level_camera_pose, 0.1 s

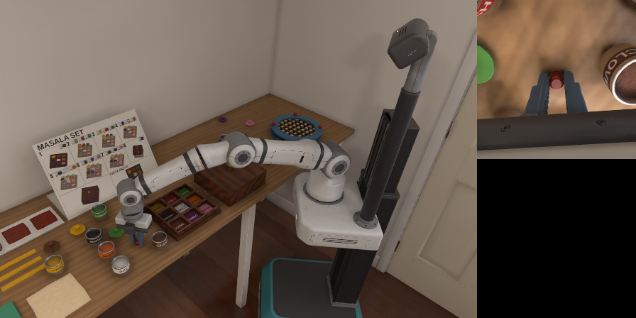R -309 981 858, 0 100 0, 98 0 -18, 18. Base. Camera 1859, 3 58 81, 100 -5 0
R423745465500600500598500482018 B500500500

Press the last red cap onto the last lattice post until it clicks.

R423745465500600500598500482000
